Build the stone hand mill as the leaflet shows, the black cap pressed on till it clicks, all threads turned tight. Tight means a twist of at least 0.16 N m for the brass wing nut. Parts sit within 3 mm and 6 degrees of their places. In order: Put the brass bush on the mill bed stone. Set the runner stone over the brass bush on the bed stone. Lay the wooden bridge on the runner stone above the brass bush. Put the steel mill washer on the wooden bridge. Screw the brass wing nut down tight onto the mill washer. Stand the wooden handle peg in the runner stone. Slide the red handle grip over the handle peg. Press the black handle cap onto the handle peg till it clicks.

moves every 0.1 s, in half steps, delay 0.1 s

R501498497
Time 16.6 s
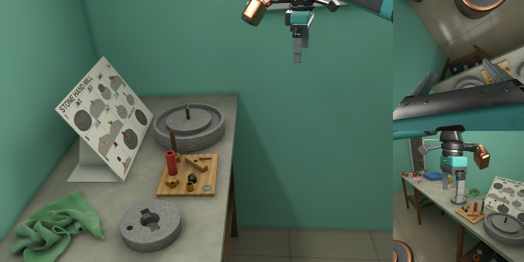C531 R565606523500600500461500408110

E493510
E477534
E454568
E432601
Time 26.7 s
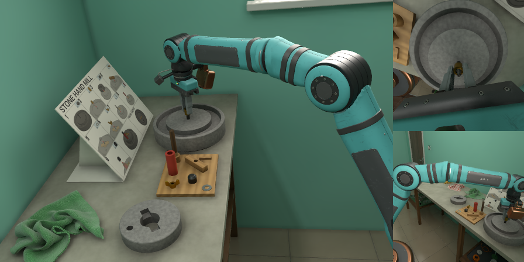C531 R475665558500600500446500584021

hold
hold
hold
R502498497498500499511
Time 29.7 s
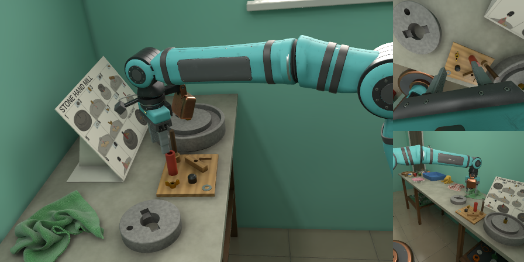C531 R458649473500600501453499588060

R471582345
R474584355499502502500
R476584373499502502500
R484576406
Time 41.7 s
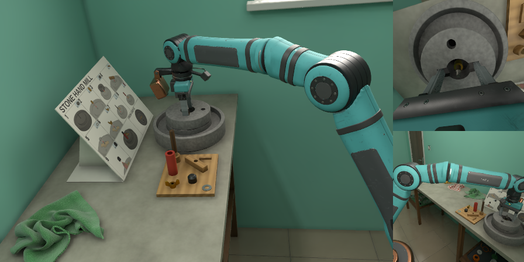C531 R475663558500600500487500401069

R502498498500500500540
R502498498500500500540
R500498498500500500540
R500498498500500500490
hold
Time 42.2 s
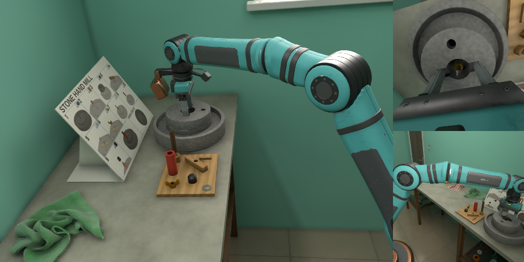C531 R475664558500600500486500401069

hold
hold
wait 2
R502498498500498500512
hold
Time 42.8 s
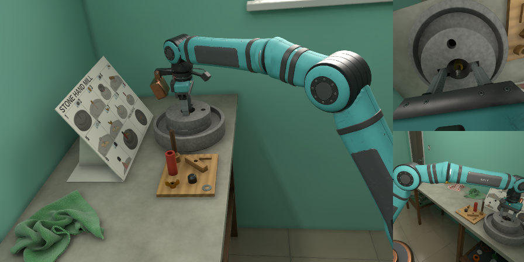C531 R475664558500600500487500401065

hold
hold
R502496498502500500540
R503492496502500500540
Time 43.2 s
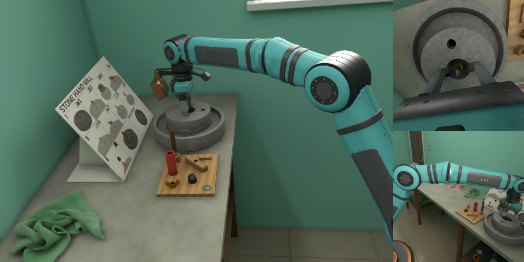C531 R475664558500600500487500401069

R505488495500500500540
R505484495500500500540
R503482496500500500540
R502480498502498500540
R498482498502498500540
R498486498500498500540
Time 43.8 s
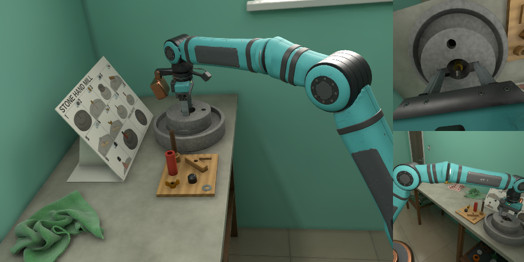C531 R475664558500600500487500401069

R500494498500500500540
R502498498500500500540
R502498498500500500540
R502498498500500500540
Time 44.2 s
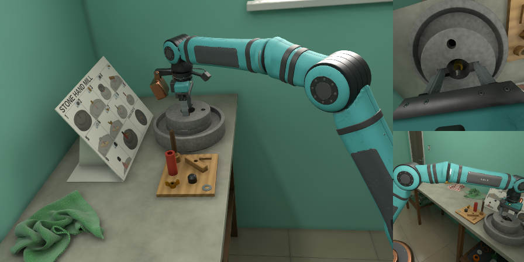C531 R475664558500600500488500401069

R502498498500500500490
hold
hold
R500500498
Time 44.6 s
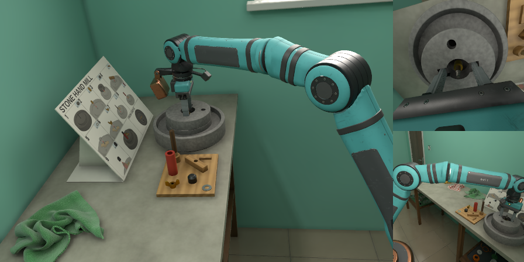C531 R475663558500600500488500401059

hold
hold
R502496498502500500512
hold
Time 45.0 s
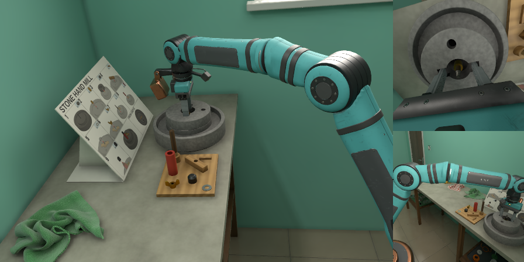C531 R475664558500600500488500401060

hold
R500496498500500500500
R500496498500500500540
R500494498500500500540
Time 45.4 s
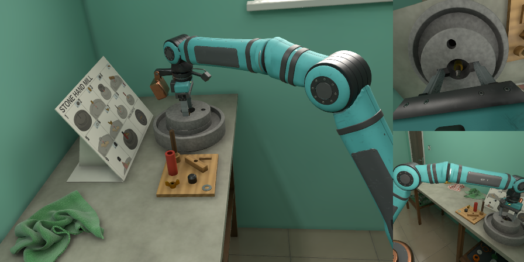C531 R475664558500600500488500401069

R500490498500500500540
R502486498500500500540
R500482498500500500540
R500480498500500500540
R498480500500500500540
R498484498500500502540
R500490498500500502540
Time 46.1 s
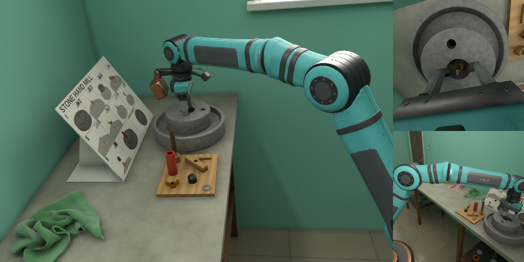C531 R475663559501600500488500401069

R502496498500500500540
R502496498500500500540
R502496498500500500540
R500496498500500500490
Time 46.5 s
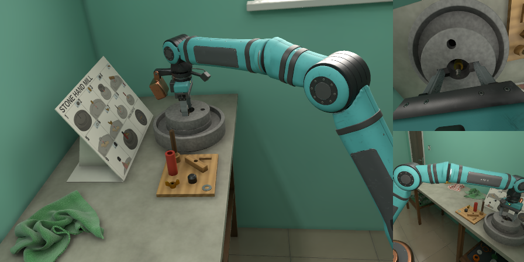C531 R475664559500600500488500401069

hold
hold
R500502498
hold
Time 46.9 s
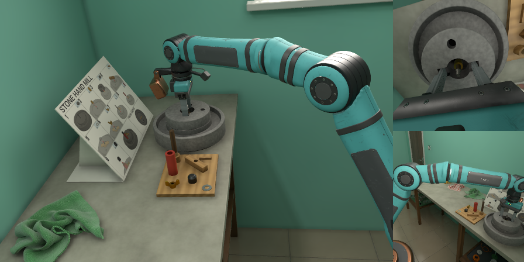C531 R475663559500600500488500401059

hold
hold
R502476498
R501452494500496500500
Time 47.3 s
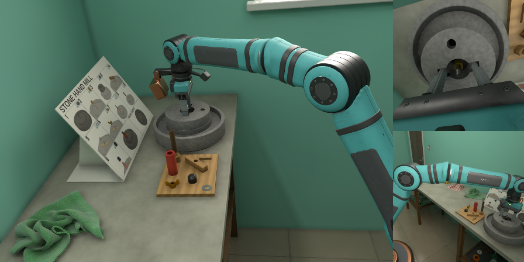C531 R474663559500600500488500401059

R503426475500476500500
R506416451500450500481
R510430421500416500500
R513452400500392500500
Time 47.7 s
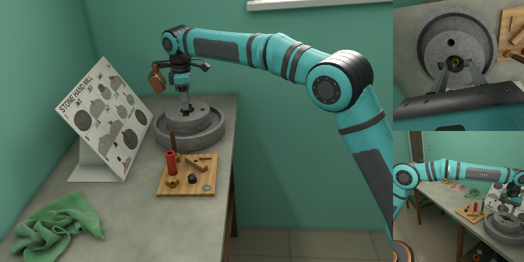C531 R475653553500600500509500400040

R514478389500374500500
R513500386500366500500
R513514390500360500500
R512524392500358500500
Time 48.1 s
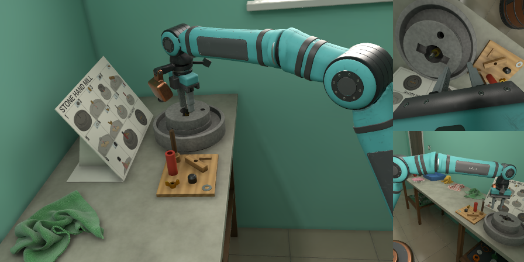C531 R477651536500600501570500429040

R513530395499358499500
R512536397499358498500
R514544396499358498500
R513552393498358500500
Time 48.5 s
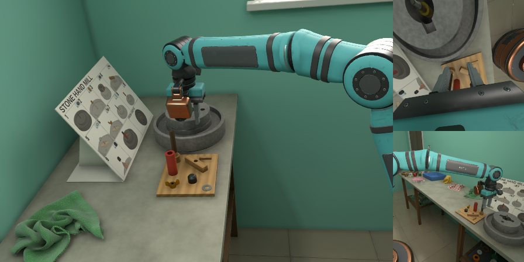C531 R479657521500600501600500497040

R513566392498368500500
R513576397498384500500
R509574421500420500500
R507564449
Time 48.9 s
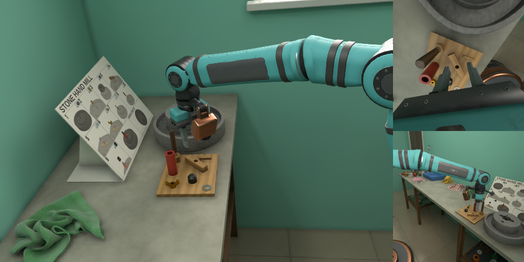C531 R480668505500600500582500558040

R504542473
hold
hold
R503500497
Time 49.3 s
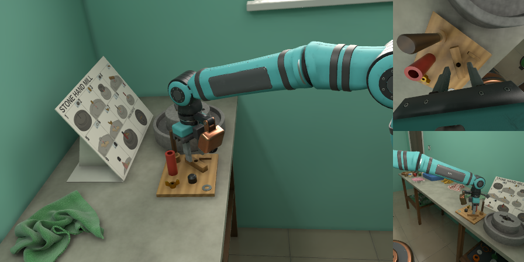C531 R481673502500600500577500564040

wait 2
R501506498
R500514500
R500522500
R500524500
